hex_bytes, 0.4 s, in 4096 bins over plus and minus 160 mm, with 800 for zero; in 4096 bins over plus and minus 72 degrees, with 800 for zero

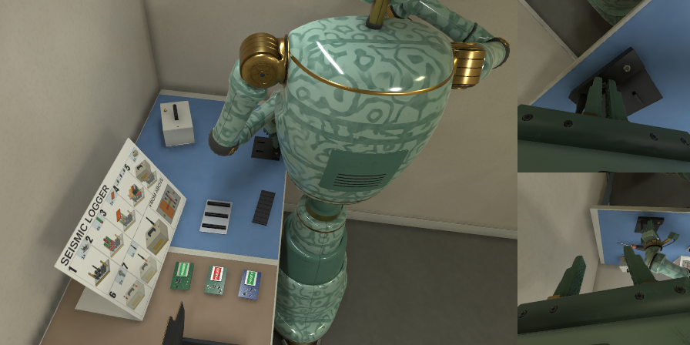R 383 648 1163, -47 85 22, 2 26 -96, 58. L 121 1009 1035, 1 100 1, -85 1 -52, 8. Base. Camera 1040, 4 75 66, 100 -5 0

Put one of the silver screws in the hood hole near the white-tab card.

8008008008008008007927FC7FD705800800800FFF800800800
